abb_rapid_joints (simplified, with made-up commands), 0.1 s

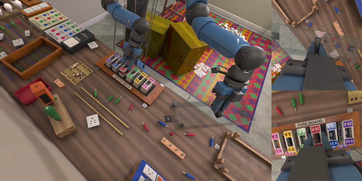R joints -43 12 92 -24 -96 69, 475 34 937, 37 -21 -91, -49 -87 0, 33. L joints 22 45 60 2 -86 -5, 710 457 1054, 32 9 -94, 27 -96 0, 18. Torso joints 782. Base. Camera 1002 107 1529, -53 1 -85, -16 98 11
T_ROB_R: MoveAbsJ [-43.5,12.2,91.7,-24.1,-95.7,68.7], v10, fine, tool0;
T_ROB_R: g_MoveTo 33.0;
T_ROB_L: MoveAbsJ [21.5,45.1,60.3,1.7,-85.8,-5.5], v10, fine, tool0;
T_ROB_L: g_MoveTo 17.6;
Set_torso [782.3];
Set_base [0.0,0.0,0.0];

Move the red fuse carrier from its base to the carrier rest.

T_ROB_R: MoveAbsJ [-43.5,12.5,93.0,-24.2,-97.2,68.0], v60, fine, tool0;
T_ROB_R: g_MoveTo 0.0;
T_ROB_L: MoveAbsJ [21.5,45.0,60.5,1.7,-85.9,-5.5], v20, fine, tool0;
T_ROB_L: g_MoveTo 0.0;
Set_base [-0.2,-0.1,0.0];
